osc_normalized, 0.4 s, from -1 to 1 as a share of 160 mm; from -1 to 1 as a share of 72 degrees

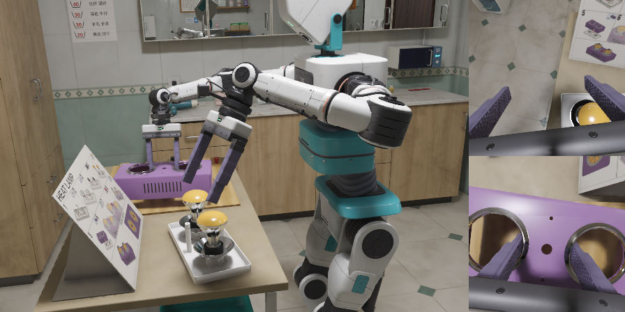R 594 -164 115, 2 24 -97, 100 -9 0, 77. L 491 402 269, 47 18 -86, 35 -94 0, 128. Base. Camera 519 1317 625, -11 -95 -30, -99 13 -4

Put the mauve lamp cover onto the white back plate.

[0.010, 0.012, 0.034, 0.004, 0.001, -0.217, -0.05, 0.000, 0.000, 0.000, 0.000, 0.000, 0.000, -1.00, 0.000, 0.000, 0.000]
